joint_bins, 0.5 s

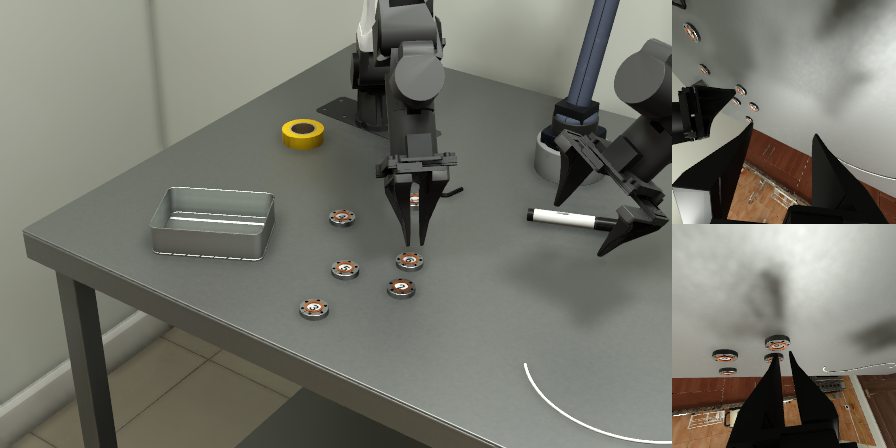R joints 45 5 125 13 89 -1, 326 -28 33, 41 43 -80, -72 69 0, 14. L joints 20 -32 140 36 74 19, 262 163 98, 45 -45 -77, 21 89 -40, 75. Camera 1264 657 771, -64 -56 -53, -65 76 0

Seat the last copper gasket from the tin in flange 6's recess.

128 103 83 212 127 126 137 128 128 128 128 128 128 255
